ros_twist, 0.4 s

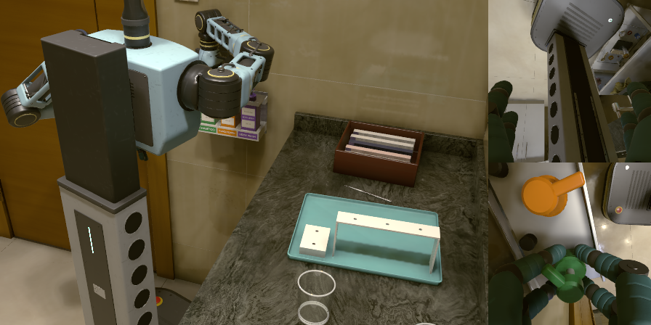R 465 129 947, 0 0 -100, -100 -6 0, 7, tips 19 -11 130, 19 12 130, -19 12 130, -19 -12 130. L 155 229 784, -41 -39 -82, 54 -83 13, 112, tips 19 66 131, 19 -66 131, -19 -66 131, -19 66 131. Base. Camera -816 -959 1644, 69 51 -51, 60 -80 1

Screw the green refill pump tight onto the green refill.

right_twist: {linear: {x: 0.000, y: 0.001, z: -0.002}, angular: {x: 0.00, y: 0.00, z: -2.02}}
right_gripper: {position: 0.000}
right_thumb: {thumb_x: 0.000, thumb_y: 0.006, thumb_z: -0.004}
right_index: {index_x: 0.000, index_y: -0.009, index_z: -0.005}
right_middle: {middle_x: 0.000, middle_y: -0.009, middle_z: -0.005}
right_ring: {ring_x: 0.000, ring_y: 0.007, ring_z: -0.003}
left_twist: {linear: {x: 0.000, y: 0.000, z: 0.000}, angular: {x: 0.00, y: 0.00, z: 0.00}}
left_gripper: {position: 0.112}
left_thumb: {thumb_x: 0.000, thumb_y: 0.000, thumb_z: 0.000}
left_index: {index_x: 0.000, index_y: 0.000, index_z: 0.000}
left_middle: {middle_x: 0.000, middle_y: 0.000, middle_z: 0.000}
left_ring: {ring_x: 0.000, ring_y: 0.000, ring_z: 0.000}
cmd_vel: {linear: {x: 0.000, y: 0.000}, angular: {z: 0.000}}
